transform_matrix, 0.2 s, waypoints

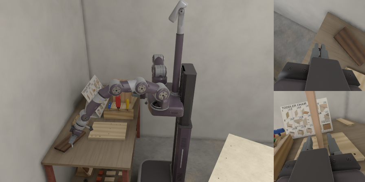R 305 -424 890, 99 -13 -1, -13 -99 1, 46. L 655 392 936, 48 16 -86, 30 -95 -1, 8. Base. Camera 109 1508 1908, 8 -89 -45, -100 -9 0
right matrix: 0.007 -0.131 0.991 0.305 0.011 -0.991 -0.131 -0.424 1.000 0.012 -0.005 0.890; gripper: 0.046
left matrix: 0.824 0.298 0.482 0.655 0.254 -0.954 0.156 0.392 0.507 -0.006 -0.862 0.936; gripper: 0.008
base: 0.000 0.000 0.000

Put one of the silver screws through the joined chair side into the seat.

right matrix: 0.008 -0.131 0.991 0.309 0.010 -0.991 -0.131 -0.423 1.000 0.011 -0.007 0.891
left matrix: 0.824 0.298 0.482 0.655 0.254 -0.955 0.156 0.392 0.507 -0.006 -0.862 0.936; gripper: 0.000
